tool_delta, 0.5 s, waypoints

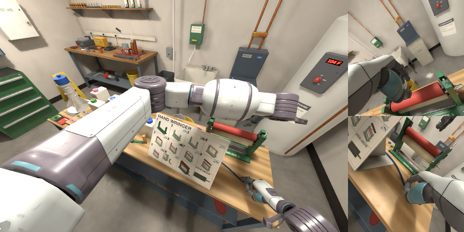R 392 695 146, 0 100 3, 9 -3 100, 0, tips 45 96 117, 40 137 150, 7 50 81. L 390 450 437, -6 99 16, -28 13 -95, 25, tips 21 -35 153, 34 -81 155, 9 -81 155. Base. Camera 727, 0 69 72, 100 0 0

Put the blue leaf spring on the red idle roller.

R501501509499500501500t500500500i500501499m500500500 L500500500500500500501t500500500i500500500m500500500 B500500500
